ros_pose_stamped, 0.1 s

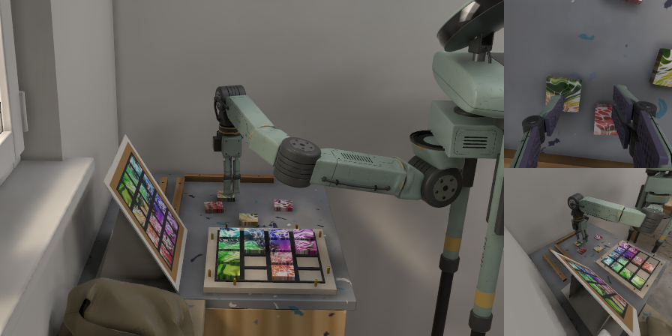R 725 -230 64, -1 1 -100, -16 99 1, 58. Base. Camera 707 1609 847, -2 -93 -37, -100 1 3
pose: {position: {x: 0.7249, y: -0.2303, z: 0.0636}, orientation: {x: 0.079, y: -0.997, z: -0.005, w: 0.004}}
gripper: {position: 0.0582}
base: {forward: 0.0000, left: 0.0000, turn_left: 0.000}

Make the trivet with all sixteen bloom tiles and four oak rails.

pose: {position: {x: 0.7348, y: -0.2582, z: 0.0518}, orientation: {x: 0.030, y: -1.000, z: -0.001, w: 0.002}}
base: {forward: 0.0000, left: 0.0002, turn_left: 0.000}
